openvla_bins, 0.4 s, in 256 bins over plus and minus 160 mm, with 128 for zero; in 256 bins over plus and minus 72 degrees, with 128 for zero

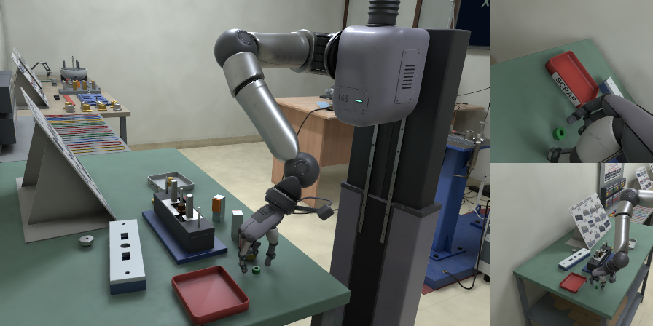R 23 195 762, -5 95 31, -86 11 -49, 25, tips 13 14 104, 13 66 105, 6 37 61, -8 34 54. Base. Camera 436, 5 -95 -31

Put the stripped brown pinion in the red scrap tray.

110 72 128 128 129 128 47 128 135 128 128 122 128 127 128 128 128 128 129 128 128 128
